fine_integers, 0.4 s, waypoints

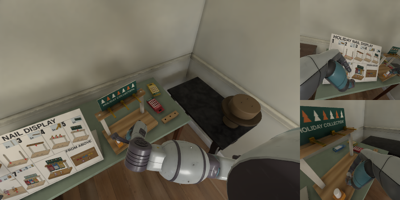R 477 -54 868, 44 37 -82, 59 -81 -5, 2, tips 22 42 153, 24 74 154, 9 55 79. L 344 427 963, 10 -76 -64, -99 -13 0, 15, tips 22 -33 153, 23 -84 155, 9 -54 93. Base. Camera 140 -30 1511, 60 -25 -76, -38 -92 0
47683,-5440,86761,-26677,-8442,-8109,247,2187,4161,15255,2416,7390,15419,898,5506,7876,34354,42748,96272,18330,-16056,8557,1524,2162,-3317,15294,2327,-8357,15480,878,-5405,9254,0,0,0

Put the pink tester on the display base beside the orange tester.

47726,-5459,86012,-26618,-8303,-8076,0,2335,5156,14963,2571,6398,15095,898,5507,7868,34365,42756,96266,18330,-16058,8558,1511,2083,-3306,15294,2279,-8278,15413,797,-5416,9288,-5,1,-3
